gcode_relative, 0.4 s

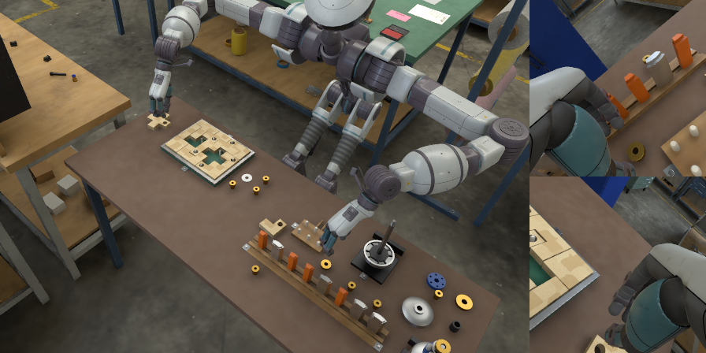R 602 -455 99, -1 0 -100, 95 32 -1, 14, tips 21 41 154, 29 75 155, 6 75 155. L 671 433 115, 0 0 -100, -98 17 0, 49, tips 21 -23 153, 30 -92 155, 5 -92 155. Base. Camera 1453 704 1243, -55 -40 -73, -64 77 6

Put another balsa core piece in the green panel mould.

T1 G91 G1 X-6.8 Y-33.9 Z-19.1 A0.0 B0.0 C-7.7 S48.6
T1 M100 (thumb) -0.1 -14.6 0.0
T1 M100 (index) 0.0 14.1 -0.1
T1 M100 (middle) 0.0 14.2 -0.1
T2 G91 G1 X0.0 Y0.0 Z0.0 A0.0 B0.0 C0.0 S48.7
